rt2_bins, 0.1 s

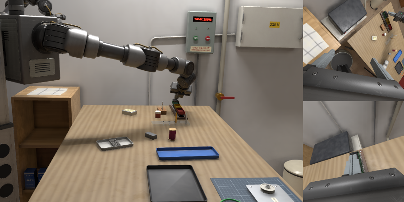R 749 -395 71, 52 58 -63, 65 -75 -16, 1. L 374 122 354, 26 -35 -90, -21 -93 31, 110. Base. Camera -658 -1278 451, 77 58 -24, 61 -79 3

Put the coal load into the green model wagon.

0 128 128 128 128 128 128 254 128 128 128 128 128 128 0 128 128 128
